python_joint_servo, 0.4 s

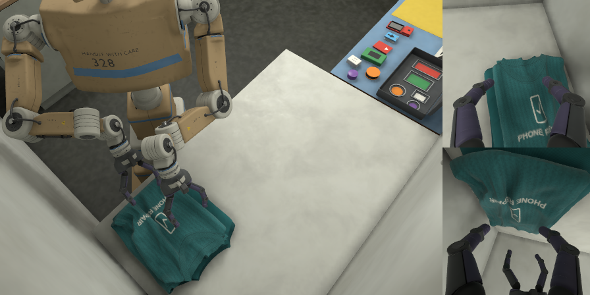R joints 72 7 -79 95 -68 -53 25, 474 17 151, 61 30 -73, -62 75 -21, 87, tips 0 -55 146, 0 48 147. L joints 51 2 -49 80 24 -99 141, 577 157 179, 55 23 -80, 51 -85 10, 86, tips 0 55 146, 0 -48 147. Torso joints 535. Base. Camera 928 265 1163, -49 1 -87, 12 99 -6
right.servo_j([1.253, 0.114, -1.383, 1.661, -1.193, -0.927, 0.430])
right.gripper.move(0.087)
right.move_thumb(0.000, -0.055, 0.146)
right.move_index(0.000, 0.048, 0.147)
left.servo_j([0.893, 0.037, -0.846, 1.390, 0.414, -1.736, 2.461])
left.gripper.move(0.086)
left.move_thumb(0.000, 0.055, 0.146)
left.move_index(0.000, -0.048, 0.147)
torso.move(0.535)
base.move(0.000, 0.000, 0.000)

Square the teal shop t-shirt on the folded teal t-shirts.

right.servo_j([1.246, 0.057, -1.389, 1.664, -1.243, -0.884, 0.493])
right.gripper.move(0.064)
right.move_thumb(0.000, -0.042, 0.146)
right.move_index(0.000, 0.036, 0.147)
left.servo_j([0.859, 0.071, -0.884, 1.392, 0.443, -1.726, 2.501])
left.gripper.move(0.064)
left.move_thumb(0.000, 0.042, 0.146)
left.move_index(0.000, -0.037, 0.147)
